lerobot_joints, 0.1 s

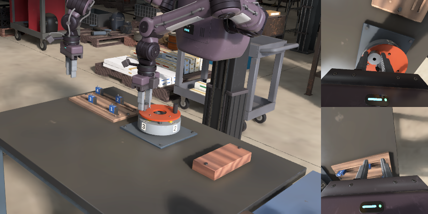R joints 117 40 -131 89 -67 21 -40, 541 -274 142, 0 0 -100, -7 -100 0, 32. L joints 111 21 -121 108 -62 11 101, 433 74 102, 0 0 -100, -96 -29 0, 32. Torso joints 769. Base. Camera 1352 1205 660, -62 -70 -36, -77 64 8
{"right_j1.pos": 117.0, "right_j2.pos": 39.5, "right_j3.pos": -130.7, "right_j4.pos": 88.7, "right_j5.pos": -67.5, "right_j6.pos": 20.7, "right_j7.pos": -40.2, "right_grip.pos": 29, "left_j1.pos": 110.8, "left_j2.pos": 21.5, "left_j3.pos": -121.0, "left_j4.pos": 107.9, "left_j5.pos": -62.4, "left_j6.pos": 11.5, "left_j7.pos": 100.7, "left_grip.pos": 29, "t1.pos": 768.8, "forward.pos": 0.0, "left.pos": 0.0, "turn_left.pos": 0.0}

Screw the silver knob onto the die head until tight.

{"right_j1.pos": 117.1, "right_j2.pos": 39.5, "right_j3.pos": -130.7, "right_j4.pos": 88.6, "right_j5.pos": -67.5, "right_j6.pos": 20.8, "right_j7.pos": -40.3, "right_grip.pos": 29, "left_j1.pos": 113.7, "left_j2.pos": 20.3, "left_j3.pos": -124.5, "left_j4.pos": 108.7, "left_j5.pos": -58.5, "left_j6.pos": 12.8, "left_j7.pos": 76.1, "left_grip.pos": 1, "t1.pos": 768.0, "forward.pos": -0.1, "left.pos": 0.0, "turn_left.pos": 0.0}
